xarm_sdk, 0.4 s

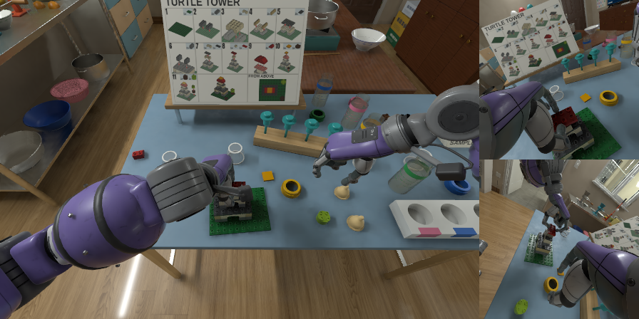R 412 -199 928, 0 0 -100, 34 94 0, 26, tips 16 19 124, 15 75 125, 7 43 74, -10 40 66. L 409 19 883, 2 -23 -97, -100 0 -2, 16, tips 18 -26 107, 18 -67 109, 6 -45 63, -10 -43 56. Base. Head 0 52. Camera 159 0 1314, 62 0 -79, 0 -100 0
right.set_servo_cartesian([412.4, -199.1, 927.5, 179.9, 0.0, 160.2])
right.set_gripper_position(228)
right.move_thumb(15.5, 18.6, 124.0)
right.move_index(14.8, 75.2, 125.4)
right.move_middle(6.6, 43.5, 73.8)
right.move_ring(-9.9, 40.4, 65.6)
left.set_servo_cartesian([409.1, 19.1, 882.6, -179.0, -13.5, -90.0])
left.set_gripper_position(139)
left.move_thumb(18.1, -25.7, 107.0)
left.move_index(18.3, -67.2, 108.6)
left.move_middle(6.4, -45.4, 62.5)
left.move_ring(-9.9, -43.4, 56.1)
base.move(0.0, 0.0, 0.0)
head.move(0.1, 52.1)

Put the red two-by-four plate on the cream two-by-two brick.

right.set_servo_cartesian([412.2, -199.1, 927.4, 179.9, 0.0, 160.2])
right.set_gripper_position(229)
right.move_thumb(15.9, 18.9, 124.0)
right.move_index(14.8, 75.1, 125.4)
right.move_middle(6.6, 43.6, 73.5)
right.move_ring(-9.9, 40.4, 65.1)
left.set_servo_cartesian([409.9, 19.0, 877.1, -178.7, -13.8, -90.1])
left.set_gripper_position(7)
left.move_thumb(18.4, -40.5, 101.0)
left.move_index(19.7, -53.6, 101.6)
left.move_ring(-9.9, -43.5, 56.0)
base.move(0.1, -0.1, 0.0)
head.move(-0.1, 51.9)
